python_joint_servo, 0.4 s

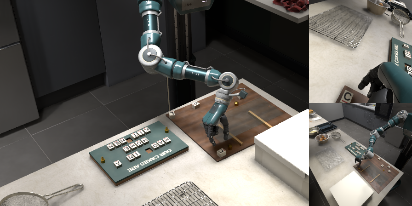R joints 51 18 -70 74 14 -94 131, 638 -102 67, 29 9 -95, 27 -96 0, 25, tips 15 19 124, 15 75 126, 6 43 74, -10 40 66, -21 39 59. Torso joints 890. Base. Camera 1990 -693 1268, -80 21 -57, 30 95 -7
arm.servo_j([0.895, 0.320, -1.219, 1.285, 0.246, -1.644, 2.283])
arm.gripper.move(0.025)
arm.move_thumb(0.015, 0.019, 0.124)
arm.move_index(0.015, 0.075, 0.126)
arm.move_middle(0.006, 0.043, 0.074)
arm.move_ring(-0.010, 0.040, 0.066)
arm.move_little(-0.021, 0.039, 0.059)
torso.move(0.890)
base.move(0.000, 0.000, 0.000)

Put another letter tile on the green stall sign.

arm.servo_j([0.888, 0.302, -1.204, 1.242, 0.226, -1.617, 2.270])
arm.move_thumb(0.016, 0.019, 0.124)
arm.move_middle(0.006, 0.044, 0.075)
arm.move_ring(-0.010, 0.040, 0.065)
